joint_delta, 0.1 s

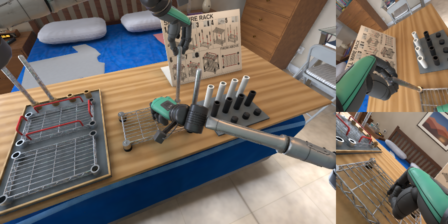R joints 65 28 -82 99 -159 35 -134, 524 99 233, 28 28 -92, 64 66 40, 0, tips 21 44 80, 17 50 125, 6 44 74, -10 40 66, -22 38 60. L joints 110 24 -95 68 99 -59 2, 640 26 444, -1 1 -100, -73 68 1, 5, tips 16 -35 123, 24 -60 125, 5 -50 124, -10 -40 59, -21 -40 53. Torso joints 232. Base. Head 6 39. Camera 142 8 682, 68 8 -73, 10 -100 -1

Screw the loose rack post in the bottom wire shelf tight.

R496494491484503499496500t500500500i500499499m500500500r500500500l500500500 L452464574385598432213495t500493498i499508498m500503499r500499499l500500499 B500500500
